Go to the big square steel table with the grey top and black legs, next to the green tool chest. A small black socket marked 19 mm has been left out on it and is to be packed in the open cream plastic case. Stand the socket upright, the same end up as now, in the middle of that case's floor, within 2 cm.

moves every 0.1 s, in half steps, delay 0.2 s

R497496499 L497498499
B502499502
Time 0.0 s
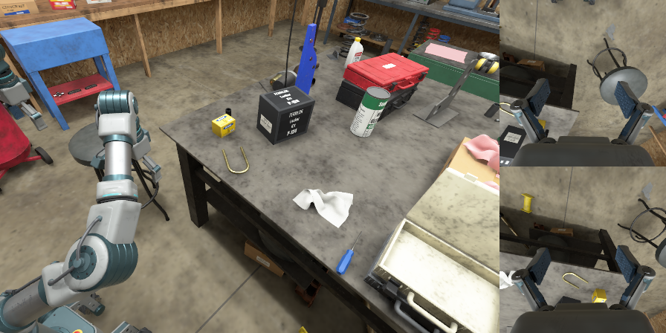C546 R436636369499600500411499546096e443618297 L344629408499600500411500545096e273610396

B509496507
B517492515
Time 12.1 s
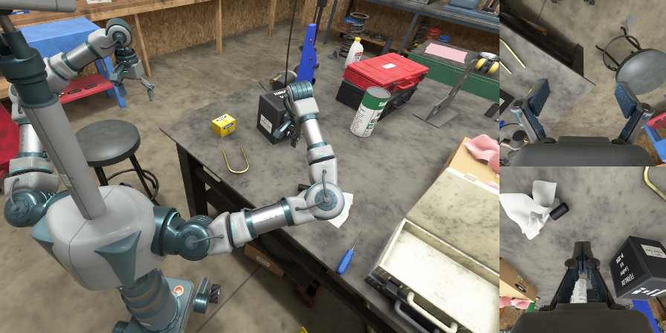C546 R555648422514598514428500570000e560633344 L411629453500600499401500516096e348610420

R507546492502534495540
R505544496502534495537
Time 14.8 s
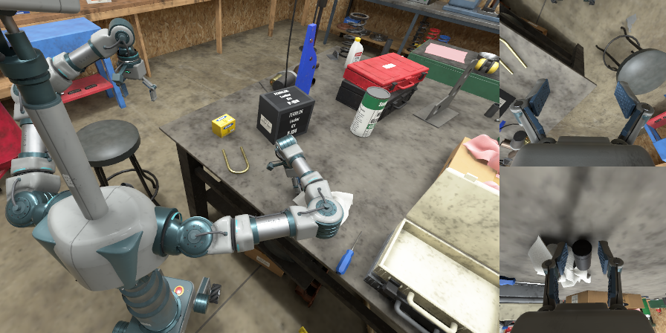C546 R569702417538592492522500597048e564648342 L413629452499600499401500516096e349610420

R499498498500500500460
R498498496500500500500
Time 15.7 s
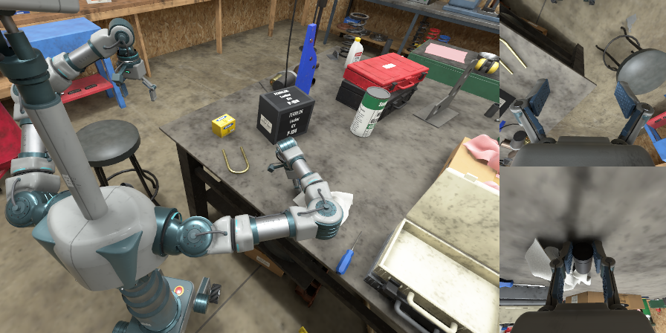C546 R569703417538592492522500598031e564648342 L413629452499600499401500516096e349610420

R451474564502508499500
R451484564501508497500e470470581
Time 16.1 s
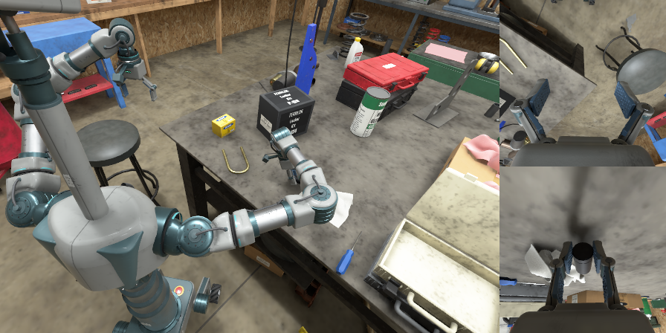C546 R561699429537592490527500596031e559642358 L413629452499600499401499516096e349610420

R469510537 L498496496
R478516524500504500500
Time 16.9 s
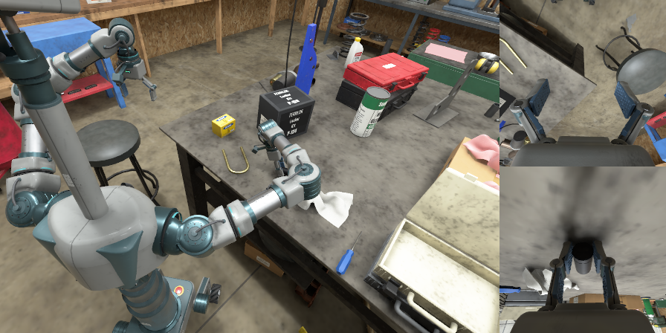C546 R553703441537592488532499595031e554641370 L413629452499600499401500516096e349610419

hold
hold
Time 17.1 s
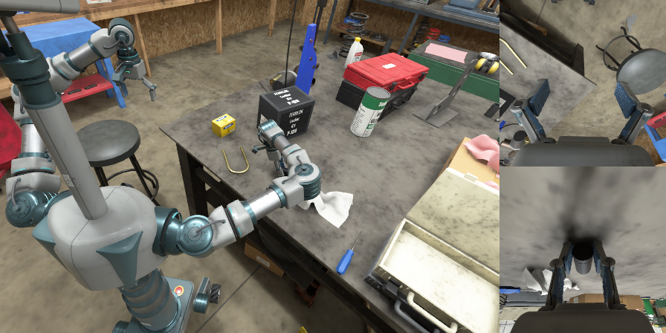C546 R553703441537592488532499595031e554641370 L413629452499600499401500516096e349610419

hold
R496496497501500502500
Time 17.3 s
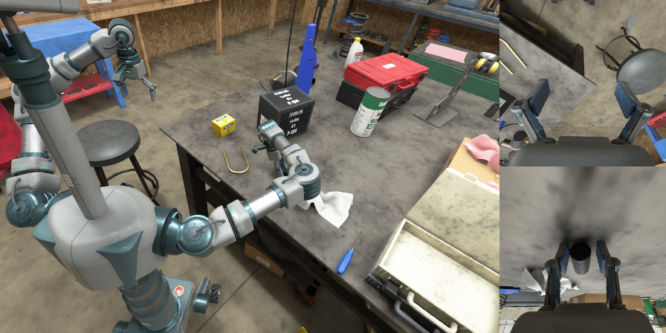C546 R553704441537592488532500595050e554642370 L413629452499600499401500516096e349610420

R498494496504500513500
R503492496509500527500
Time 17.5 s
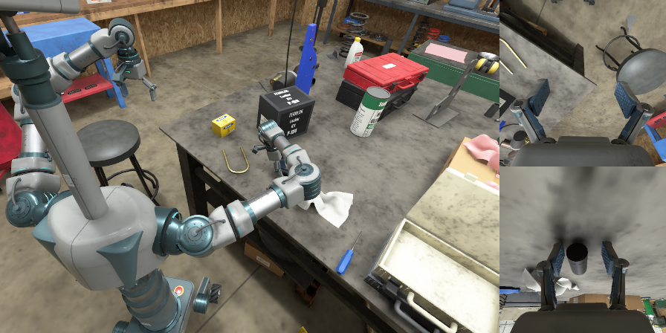C546 R553704441537592488532500595058e554642370 L413629452499600499401500516096e349610419

R505492496512500534500
R505492496512500534500
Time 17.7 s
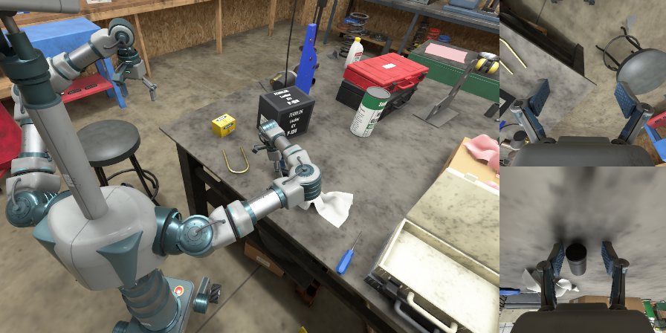C546 R553703441530595490532500595058e556643367 L413629452499600499401500516096e349610420

R504492494512500534500
R505492496512502534500
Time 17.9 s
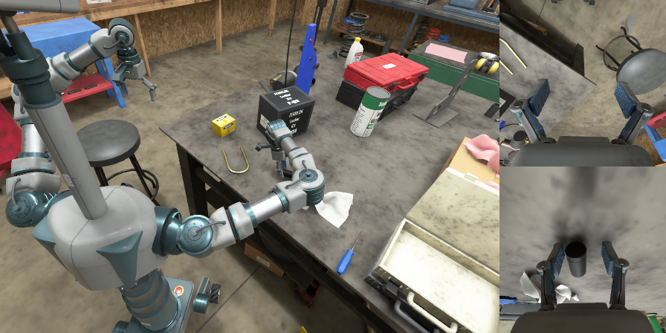C546 R553703440521598493532500595058e557643365 L413629452499600499401500516096e349610420

R503494496512502534500
R505494496512500534500
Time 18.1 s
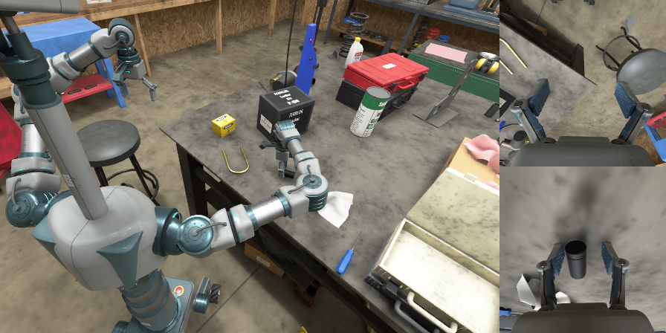C546 R554702440505600498532500595058e559646359 L413629452499600499401500516096e349610419

R504492494512500534500
R504492494512500534500
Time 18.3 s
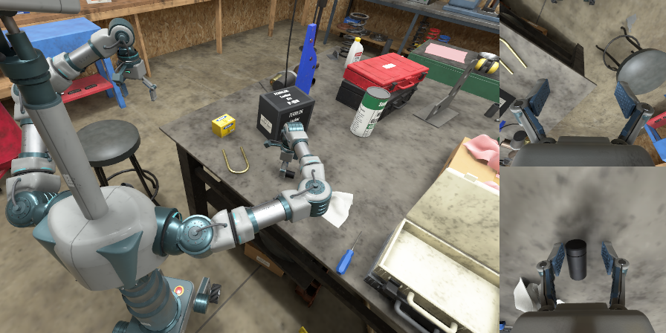C546 R555702440492600503533500594058e560647357 L413629452499600499401500516096e349610420

R504494494512500534500
R503494496512500534500
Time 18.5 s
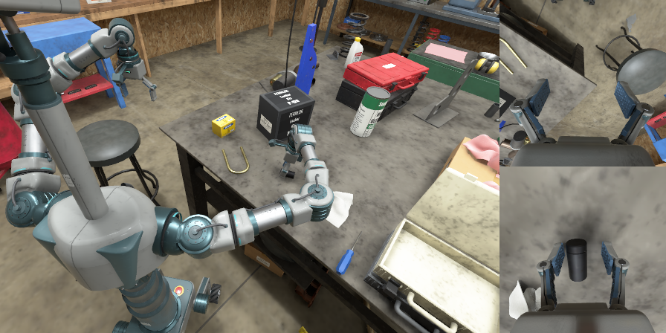C546 R555702440482598506533500595058e561648355 L413629452499600499401500516096e349610420

R505496496512500534500
R505496496512502534500
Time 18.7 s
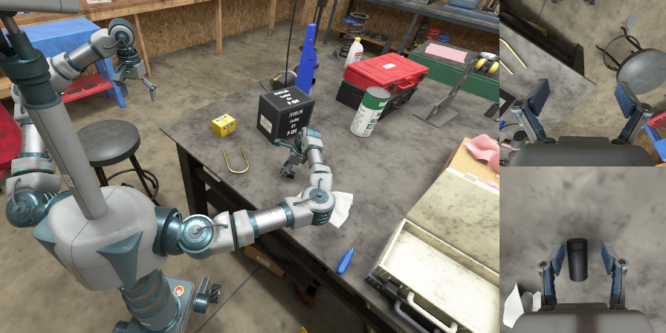C546 R556701439470595510533500595058e562650353 L413629452499600499401500516096e349610420

R504496494512502534500
R504496494512500534500e499512507
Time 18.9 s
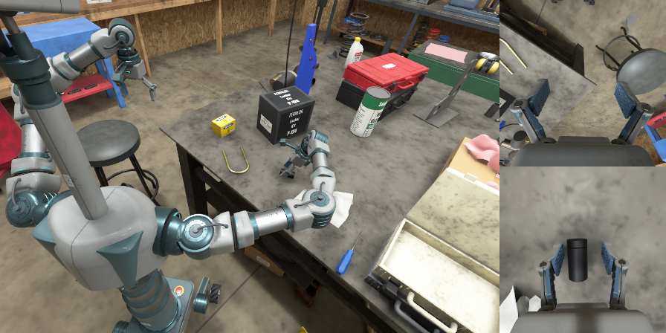C546 R557701439458589514532500595058e562652352 L413629452499600499401500516096e349610420

R505496496512500534500
R505496496512500534500
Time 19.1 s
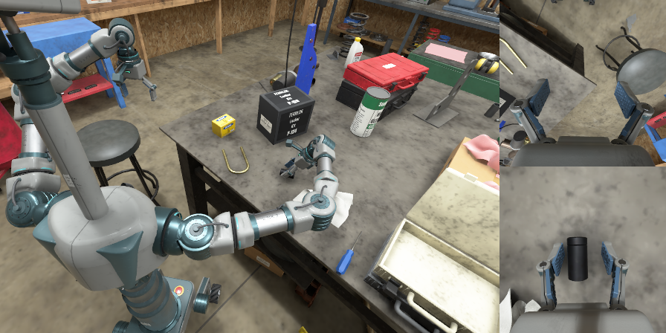C546 R558701439444581519533500594058e562654351 L413629452499600499401500516096e349610420

R504498494512500534500
R505498496512500534500
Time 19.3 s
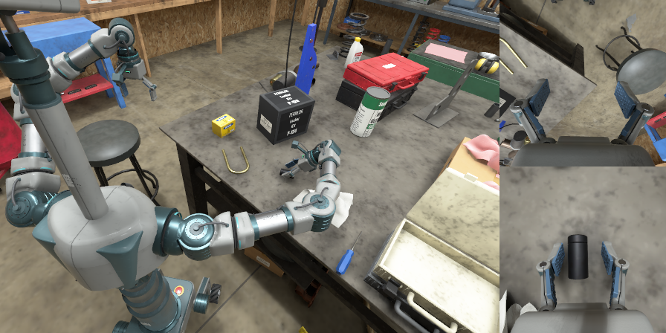C546 R559701438434572523533500594058e562656352 L413629452499600499401500516096e349610420

R505498496512502534500
R503496496512502530500
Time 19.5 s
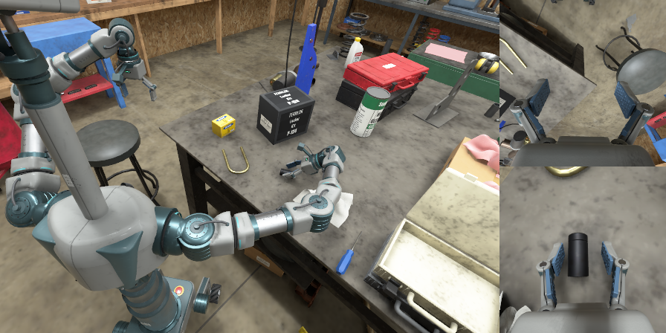C546 R559701438427564525533500594058e562657353 L413629452499600499401500516096e349610420

R500496496509500518500
hold
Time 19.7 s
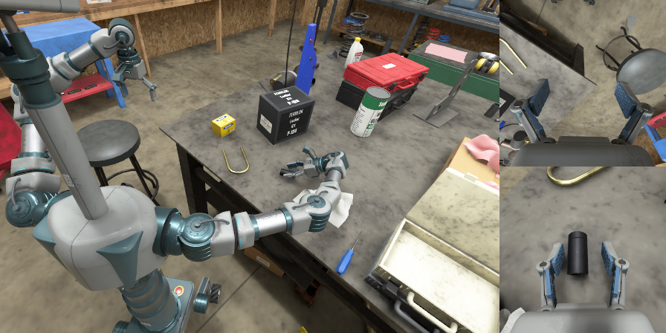C546 R560701438420553528533500594058e562660354 L413629452499600499401500516096e349610420

hold
hold
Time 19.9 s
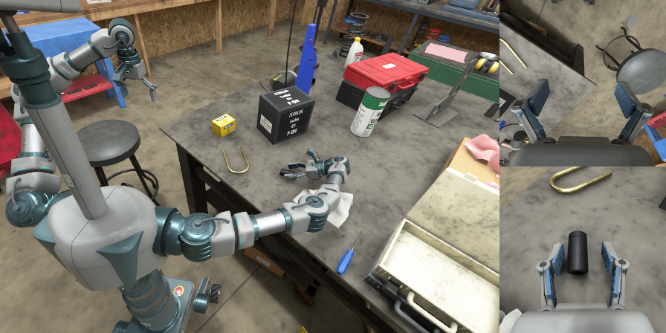C546 R561701438416545530533499594058e561662356 L413629452499600499401500516096e349610420

hold
R496498497498500501500
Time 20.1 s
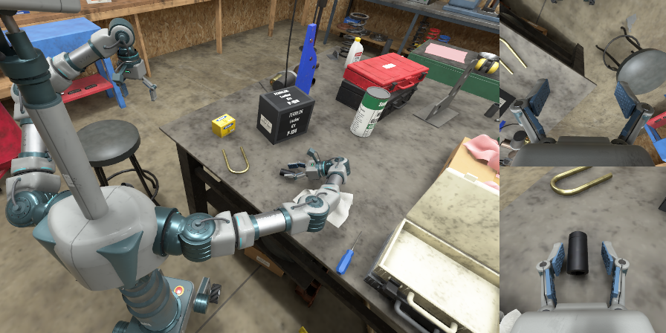C546 R561701438416545530533499594058e561662356 L413629452499600499401500516096e349610419

R495498498
hold
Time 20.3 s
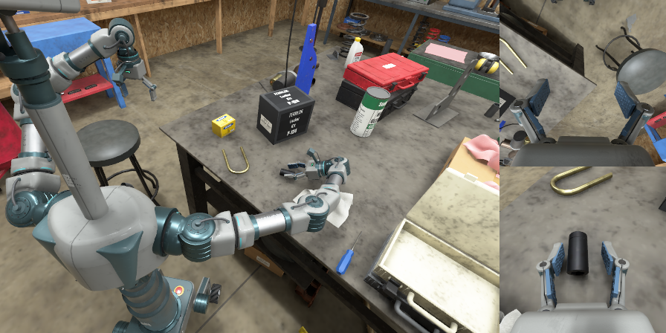C546 R561701438416545530533500594058e561662356 L413629452499600499401500516096e349610420

hold
hold
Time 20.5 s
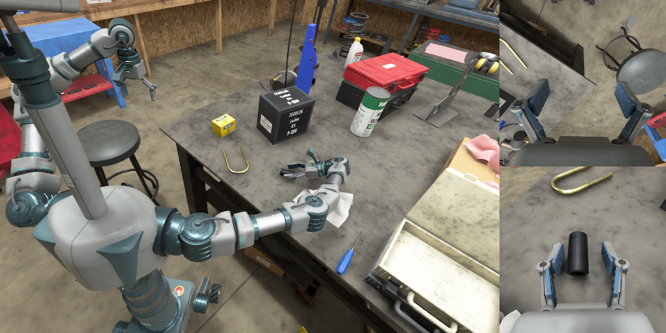C546 R560701438416545529533500594058e561662356 L413629452499600499401500516096e349610420

R489502490502502499492
R481508485501502497460
R487506486499502498460
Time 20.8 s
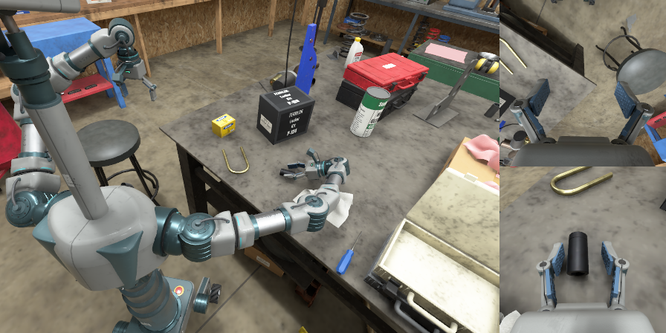C546 R560701438416545529533500594058e561662356 L413629452499600499401500516096e349610420

R495500494500500500460
R497498499500500500469
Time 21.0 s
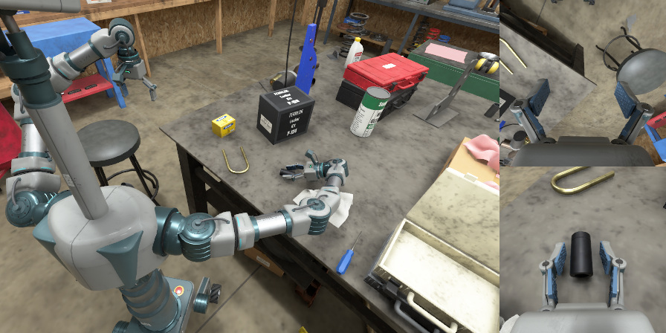C546 R558703436416546530534500594037e562662352 L413629452499600499401500516096e349610420

R497498499500500500500
hold
